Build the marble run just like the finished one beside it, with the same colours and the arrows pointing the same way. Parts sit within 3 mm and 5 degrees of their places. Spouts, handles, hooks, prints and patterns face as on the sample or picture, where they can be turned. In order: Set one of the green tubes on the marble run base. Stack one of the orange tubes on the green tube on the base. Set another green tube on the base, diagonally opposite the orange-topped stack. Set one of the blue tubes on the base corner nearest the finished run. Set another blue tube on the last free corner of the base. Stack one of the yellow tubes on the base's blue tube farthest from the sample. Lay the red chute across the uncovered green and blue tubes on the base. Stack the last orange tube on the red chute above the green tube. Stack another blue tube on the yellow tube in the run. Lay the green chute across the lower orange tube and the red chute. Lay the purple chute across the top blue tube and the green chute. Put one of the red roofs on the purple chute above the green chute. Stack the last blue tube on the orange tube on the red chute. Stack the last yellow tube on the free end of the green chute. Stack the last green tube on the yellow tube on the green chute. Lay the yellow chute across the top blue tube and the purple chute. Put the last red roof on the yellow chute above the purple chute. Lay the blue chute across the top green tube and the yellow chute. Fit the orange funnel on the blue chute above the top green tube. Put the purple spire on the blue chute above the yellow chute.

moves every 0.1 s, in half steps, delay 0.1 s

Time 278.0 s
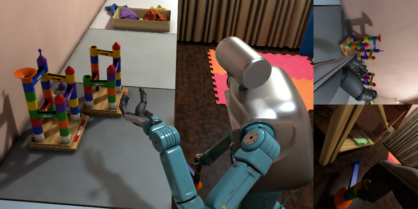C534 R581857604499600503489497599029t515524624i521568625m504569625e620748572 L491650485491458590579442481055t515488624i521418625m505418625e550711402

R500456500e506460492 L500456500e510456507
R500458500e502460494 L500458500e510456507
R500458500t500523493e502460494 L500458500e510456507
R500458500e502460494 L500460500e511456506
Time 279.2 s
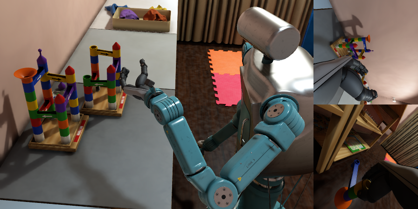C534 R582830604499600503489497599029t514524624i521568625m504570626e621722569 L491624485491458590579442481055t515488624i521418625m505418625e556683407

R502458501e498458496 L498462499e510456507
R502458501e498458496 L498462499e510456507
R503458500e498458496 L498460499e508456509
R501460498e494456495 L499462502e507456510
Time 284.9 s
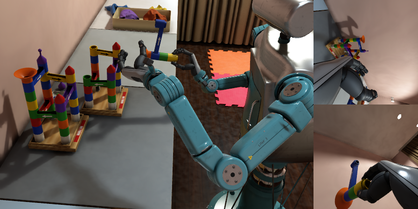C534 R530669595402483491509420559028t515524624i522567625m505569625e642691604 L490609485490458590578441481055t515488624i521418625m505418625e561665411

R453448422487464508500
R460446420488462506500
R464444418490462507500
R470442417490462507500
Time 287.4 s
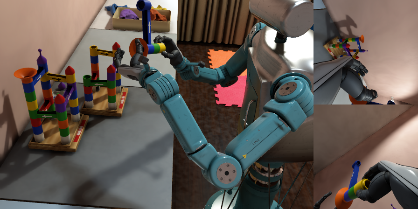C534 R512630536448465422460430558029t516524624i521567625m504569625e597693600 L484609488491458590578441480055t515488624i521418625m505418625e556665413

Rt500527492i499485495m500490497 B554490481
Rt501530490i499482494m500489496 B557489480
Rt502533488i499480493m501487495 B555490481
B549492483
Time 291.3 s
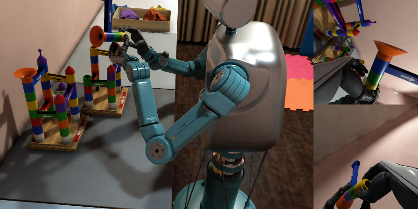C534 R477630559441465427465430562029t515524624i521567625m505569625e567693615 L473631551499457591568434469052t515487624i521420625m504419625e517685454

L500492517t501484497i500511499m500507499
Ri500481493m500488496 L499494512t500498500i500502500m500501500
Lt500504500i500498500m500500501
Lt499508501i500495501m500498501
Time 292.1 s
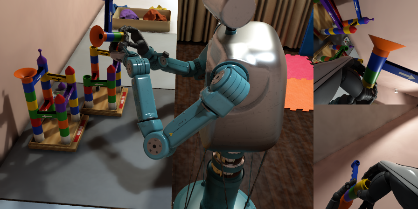C534 R477630559441465427465430562028t515524624i522566625m504569625e567693615 L473630555500458591569434470047t515484624i521422626m504423626e515684458

Lt500497500i500504500m500503500
Lt500495500i500506500m500505500
L498502499t500495500i500506500m500505500
Lt500496500i500506500m500505500
L498500499498500499500t500496500i500507500m500505500
L500500500t500501500i500504500m500505500
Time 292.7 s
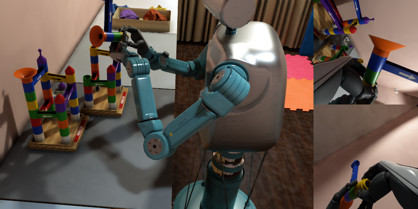C534 R477630559441465427465430562028t515524624i522566625m504569625e567693615 L473630555500458591569434470036t515480624i521429626m504428625e515684458

Lt500499500m500501500
Lt501487497i500510497m500504498
Lt502473493i500517494m500507497
Rt504533488 Lt503465489i499523492m500511496
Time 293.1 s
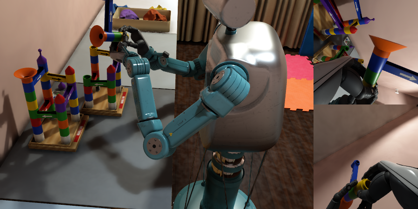C534 R477630559441465427465430562028t515524624i522566625m504569625e567693615 L473630555499459591568433470034t515480624i521432626m504431626e515684458

hold
Li499523492m500511496
Lt504467488
hold
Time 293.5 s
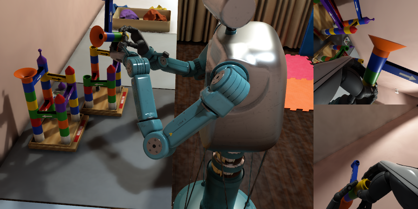C534 R477630559441465427465430562028t515524624i522566625m504569625e567693615 L473630555499459591568433470031t515478624i521432625m504431625e515683458

Rt502517495i499491497m500493498
Rt501500500i500499500m500499500
Rt500499500i500501500m500501500
Rt500499500i500502500m500502500
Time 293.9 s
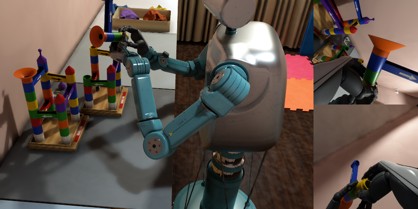C534 R477630559441465427465430562030t515523624i522567625m504569625e567693615 L473630555499459591568433470031t515478624i522432626m504431625e515683458

Rt500499500i500502500m500502500
Rt500498500i500503500m500503500
Rt500492500i500508500m500508500
Rt500489500i499513500m500512500
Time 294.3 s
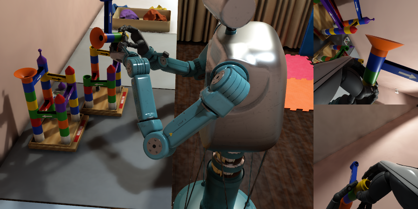C534 R477630559441465427465430562035t515521624i522570625m504572626e567693615 L473630555499459591568433470031t516477624i522432626m504431625e515684458

Rm500509500
Rt501496500
hold
hold
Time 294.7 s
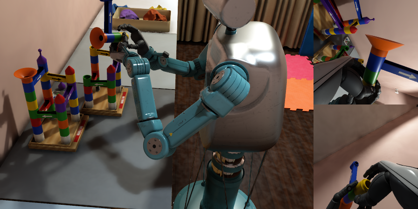C534 R477630559441465427465430562057t515511624i521582625m504583626e567693615 L473630555499459591568433470031t516477624i522432626m504431625e515684458

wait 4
R512508517
R525516536500504500500
R535518554503514502500
R533514562508526503500 L498500499
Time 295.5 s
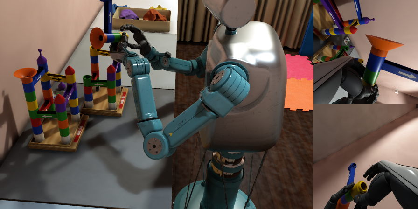C534 R480632564439465429467430563057t515511624i521582625m504583626e571692618 L473630555499459591568433470031t516477624i522432626m504431625e515684458

R523508572509534504500 L488504496498498503500e496494489
R512500581509536504500 L478512493492494507500e492492487
R499492592509534504500 L470522500486488512500e494494495
R488486599508532506500 L467528510481486516500
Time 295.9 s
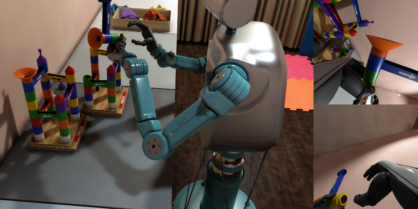C534 R484633581425468442484424563057t515511624i521582625m504583626e582691622 L470632554498462592571435474031t516477624i522432626m504431625e514683456

R479480602506528505500 L467524518477484520500
R474476601505524504500 L469520522474486521500
R470472600503520502500 L470512523472486521500
R468472596502516501500e482468537 L472508524470488520500
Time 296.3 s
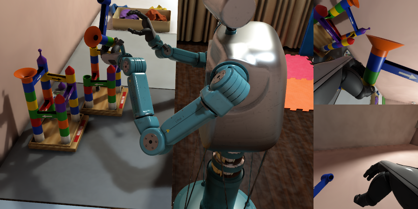C534 R479629603416468456498421561057t515511624i521582625m504583626e583688628 L462637558492477597582443493031t516477624i522432626m504431625e512681459

R470476583502510501500e481468536 L475504524471490518500
R476482565502508501500e484476525 L476502522470490517500
R486490535 L476504519468490516500
R496496512 L477502518468492516500
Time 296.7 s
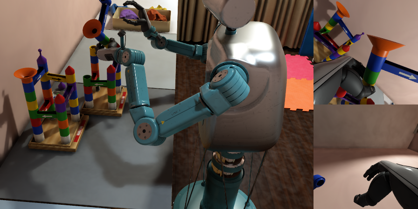C534 R473624619414467462503420560057t515511624i521582625m504583626e580681635 L457639563487498599589455511031t515477624i522432626m504431625e507675464

L475504516469492514500
L475508516469492514500e476460519
L475512516466492515500
L473514512466490515500
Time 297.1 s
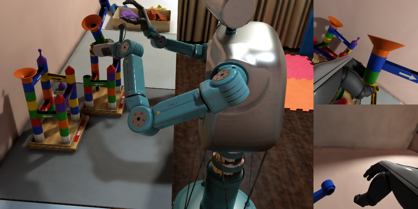C534 R473624619413467462504420560057t515511624i521582625m504583626e579681635 L451642566480519596592470525031t515477624i522432626m504431625e501667468

L472518511468490513500
L472524511468492513500
L468532509468492513500
L467540508469490512500
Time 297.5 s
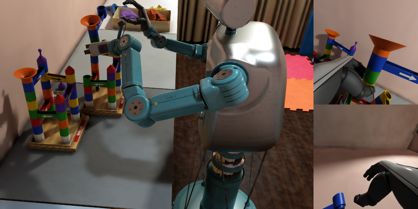C534 R473624619413467462504420560057t515511624i521582625m504583626e579681635 L446646568472537589592484535031t515477624i522432626m504431625e498661473

L461558506477492508500e499492514
L456572502488496503500e505506504
L461572498e508518499
L472564497e510522497
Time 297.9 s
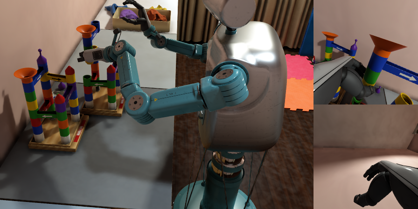C534 R473624619413467462504420560057t515511624i521582625m504583626e579681635 L436660569465549580591497542031t515478624i522432626m504431625e498659476

L484548498
R500498500 L493532500
L497516500
L500508500
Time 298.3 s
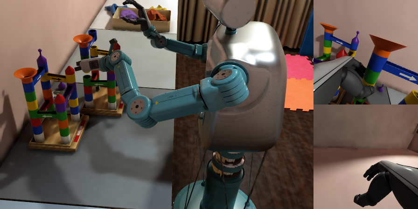C534 R473624619413468462503420560057t515511624i521582625m504583626e579681635 L433669569465549580591496542031t515478624i522432626m504431625e500663476

hold
hold
L500498500
hold
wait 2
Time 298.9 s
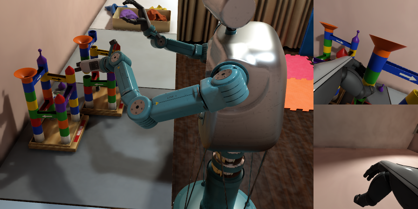C534 R473624619413467462504420560057t515511624i521582625m504583626e579681635 L433670569465549580591496542031t515478624i522432626m504431625e500663476

hold
R497500498502498497500
R492502491507492490500e501492508
R484508485513486482500e502484514
R476514482519482472500e503476522
R471524486522480461500e504468528
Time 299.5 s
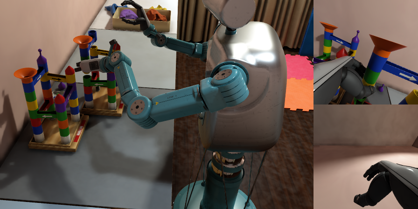C534 R471625617414475456495417556057t515511624i521582625m504583626e579679637 L433670569465549580591496542031t515478624i522432626m504431625e500663476

R469536494523484452500e506462532
R472544511521490446500e508456533
R477546528518498443500
R482544544512508444500
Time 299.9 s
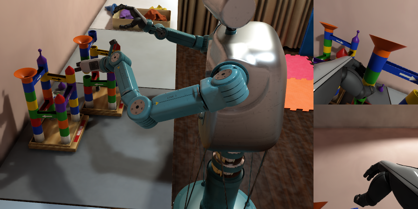C534 R465634616417511445461417540057t515511624i521582625m504583626e580671643 L433670569465549580591496542031t515478624i522432626m504431625e500663476

R489538552510514450500e506464522
R494530551507518460500e506466519
R499520544504516471500
R501510528502510484500
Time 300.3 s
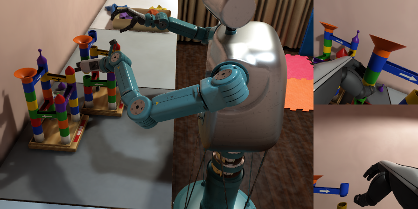C534 R463642625423542452439431538057t515511624i521582625m504583626e582663649 L433670569465549580591496542031t515478624i522432626m504431625e500663476

hold
R499500502501502498500
hold
R501500498
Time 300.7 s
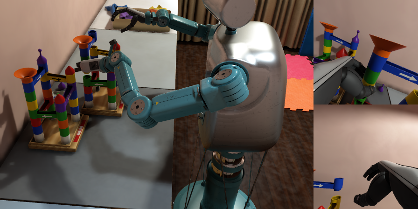C534 R463645630425550458435437542057t515511624i521582625m504583626e582661650 L433670569465549580591496542031t515478624i522432626m504431625e500663476

hold
L500502500499500502500i498524491m501511496
L500506500496500502500
L502512501496498502500
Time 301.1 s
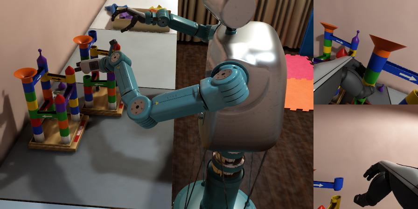C534 R463645630425550458435437542057t515511624i521582625m504583626e582661650 L433670569465549580591497542031t515478624i522432626m504431625e500663476

L500514500496498502500
L500516500496500502500
L500514500497500500500
L501512498
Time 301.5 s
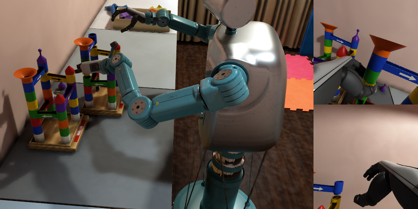C534 R463645630425550458435437542057t515511624i521582625m504583626e582661650 L433673569464551578591500542031t515478624i521432625m505431625e501664477

L501510498
L500510500
L500510500
L500506500
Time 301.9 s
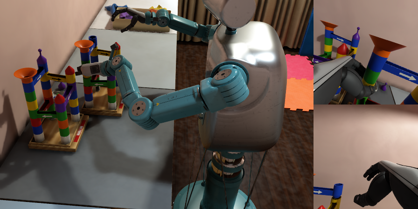C534 R463645630425550458435437542057t515511624i521582625m504583626e582661650 L433675569464552577590500543031t515478624i521432625m505431625e502665477

hold
L500502500
hold
hold
L500500500496500499500
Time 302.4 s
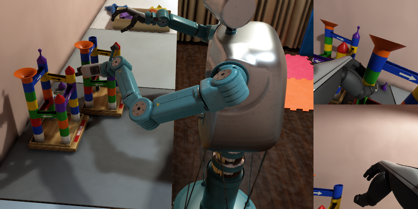C534 R463645630425550458435437542057t515511624i521582625m504583626e582661650 L433676569464552577590500543031t515478624i521432625m505431625e502666477

L502502501493502500500
L502502501493502502500
L500504500494500501500
L500508500
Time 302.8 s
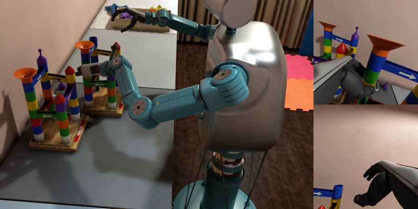C534 R463644630425550458435437542057t515511624i521582625m504583626e582661650 L433676569464555576591502542031t516477624i521432625m505431625e502665477

L499510502
L499512502
L500512500
L500514500t501467489m500510497e498500496
